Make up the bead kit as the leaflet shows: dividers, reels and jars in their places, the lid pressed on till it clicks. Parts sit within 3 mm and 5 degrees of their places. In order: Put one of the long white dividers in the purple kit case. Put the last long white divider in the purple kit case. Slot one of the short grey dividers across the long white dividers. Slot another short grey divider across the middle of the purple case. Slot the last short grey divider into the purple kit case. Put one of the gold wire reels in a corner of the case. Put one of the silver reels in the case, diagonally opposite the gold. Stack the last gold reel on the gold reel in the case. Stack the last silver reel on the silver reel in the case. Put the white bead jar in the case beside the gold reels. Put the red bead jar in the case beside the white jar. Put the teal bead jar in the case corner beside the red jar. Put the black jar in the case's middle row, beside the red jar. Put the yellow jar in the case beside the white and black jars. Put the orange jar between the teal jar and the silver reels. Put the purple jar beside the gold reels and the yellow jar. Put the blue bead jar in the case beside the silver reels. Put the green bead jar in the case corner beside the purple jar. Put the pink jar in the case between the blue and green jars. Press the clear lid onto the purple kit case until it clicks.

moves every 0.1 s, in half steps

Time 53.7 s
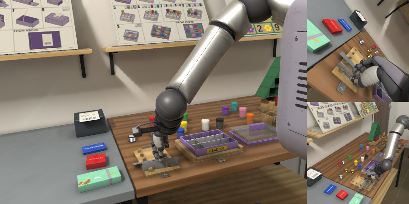C515 R501580400500600500477500597008t513529604i520550605m505549606r491534555e559483389

R500520500e505528514
hold
hold
hold
Rt500503500i500496500m500495499
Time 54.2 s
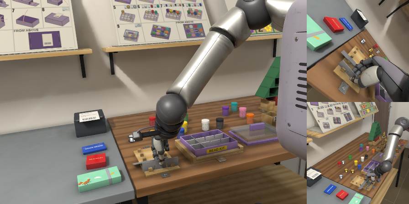C515 R501582400500600500476500597008t513529604i520550605m505549605r491534555e560486391

hold
Rt500503500i500495500m500495500
Rt500503500i500495500m500496500
Rt500503500i500495500m500501500
R500500497t499500500i499498500m500499500
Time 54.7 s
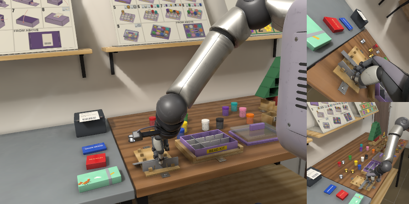C515 R501582400500600500476500597000t513532604i521544606m505545605r491534555e560486391

Rt500503499i499498499m500497499r500500499
Rr500500498
hold
Rm500498499r500500498
Rr500500498
Ri499498499
Rr500501498
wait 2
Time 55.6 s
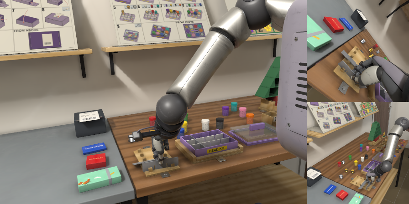C515 R501582400500600500476500597000t513533604i520545605m506545606r491535551e560486391

R500480497
R502462499500502500500
R503442500500508500500
R507434505500518500500
R520438514500526500500t501503499
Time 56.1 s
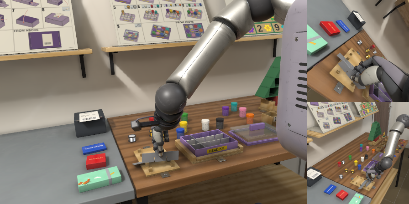C515 R501574400500600500480500598000t513532604i520544605m506544606r491535551e562481391

R532448525500532500500
R538466528500536500500e526482509
R534480523500538500500e515494508
R530490522500542500500e507504508
R527494519500544500500
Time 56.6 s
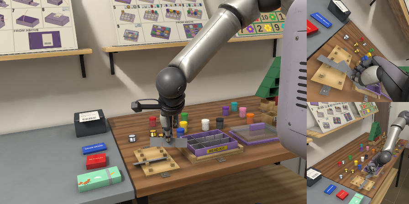C515 R508567405500600500506500600000t513532604i520544605m506544606r491535551e566477391

R530494522500546500500
R535496525500546500500
R541496528500546500500
R546498531500546500500
R549498534500544497500e518508514
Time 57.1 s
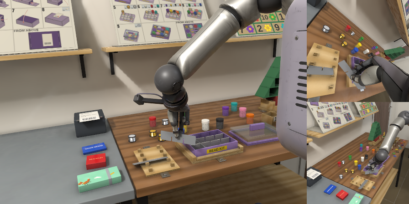C515 R515566411499600500538500592000t513532604i520544605m506544606r491535551e568478393

R550500536500544497500
R551500537500544500500
R551500537500546500500
R550498536500546500500
R548498533502546499500
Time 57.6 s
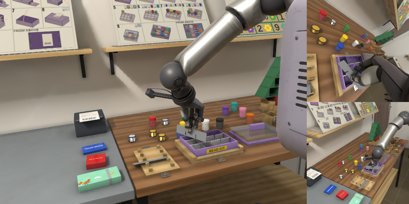C515 R526566419500600500566500575000t513532604i520544605m506544606r491535551e572479396

R542500530502546499500e518514514
R537500526502546499500
R530502522500546500500
R528502520500544500500
R534510523500540500500
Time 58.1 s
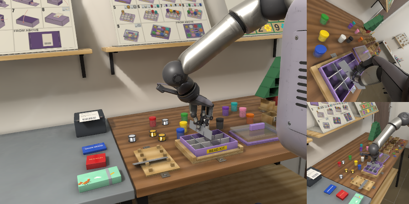C515 R534567424500600500587500549000t513532604i520544605m506544606r491535551e575482398

R539518527500534500500
R534526523500526500500
R522528516500520500500
R511520506
hold
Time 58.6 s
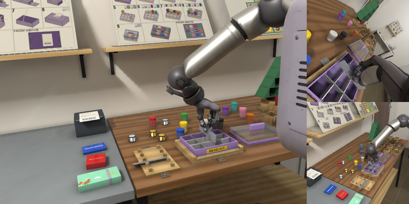C515 R540572429500600500595500531000t513532604i520544605m506544606r491535551e576486400

hold
hold
R499500498
Re503508503
hold
hold
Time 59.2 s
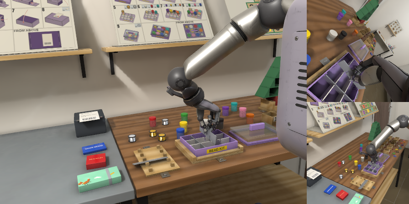C515 R540572429500600500595500531000t513532604i520544605m506544606r491535551e576487400

hold
R500498497
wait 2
R499498498502500496500
R497498500503498492500
R497498500504496489500
